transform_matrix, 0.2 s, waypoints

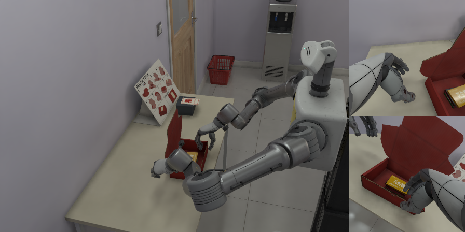R 526 -104 951, -1 13 -99, 99 11 0, 29, tips 15 28 134, 25 74 135, 7 74 135, -11 74 131. L 634 162 994, -4 -54 -84, -97 -18 15, 65, tips 12 -10 134, 25 -92 135, 7 -91 135, -11 -92 131. Base. Camera 162 1232 2064, 31 -78 -55, -94 -34 -5
right matrix: -0.113 0.994 -0.014 0.526 0.985 0.114 0.126 -0.104 0.127 0.001 -0.992 0.951; gripper: 0.029; thumb: 0.015 0.028 0.134; index: 0.025 0.074 0.135; middle: 0.007 0.074 0.135; ring: -0.011 0.074 0.131
left matrix: 0.232 -0.972 -0.036 0.634 -0.823 -0.176 -0.540 0.162 0.519 0.155 -0.841 0.994; gripper: 0.065; thumb: 0.012 -0.010 0.134; index: 0.025 -0.092 0.135; middle: 0.007 -0.091 0.135; ring: -0.011 -0.092 0.131
base: 0.000 0.000 0.000

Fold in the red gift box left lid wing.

right matrix: -0.110 0.994 -0.018 0.526 0.985 0.111 0.134 -0.101 0.135 -0.003 -0.991 0.933; index: 0.025 0.073 0.135; middle: 0.007 0.073 0.135; ring: -0.011 0.075 0.131
left matrix: 0.289 -0.956 -0.039 0.672 -0.731 -0.194 -0.654 0.162 0.618 0.218 -0.756 0.979; thumb: 0.011 -0.010 0.134; index: 0.025 -0.092 0.136
